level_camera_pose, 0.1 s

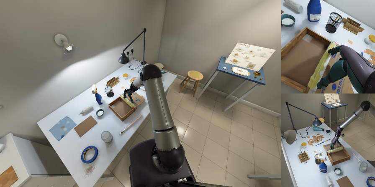R -123 759 577, 1 96 -29, -73 20 65, 96, tips 15 -13 123, 24 105 124, 6 107 126, -10 40 66, -22 39 59. Base. Camera 849, 0 76 65, 100 0 0
R469690394501596471427520565096t500500500i500500500m500500500r500500500l500500500 B500500500

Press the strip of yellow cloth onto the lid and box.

R469692395m501500499
